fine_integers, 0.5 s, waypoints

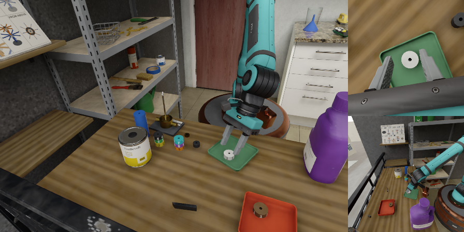R 725 -24 55, 35 -28 -89, -64 -77 -1, 48. Camera 1254 -1 542, -76 -31 -57, -31 95 -9
72524,-2430,5465,27416,-9977,6517,4756

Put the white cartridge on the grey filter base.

72242,-2746,2540,27403,-9975,6471,4757
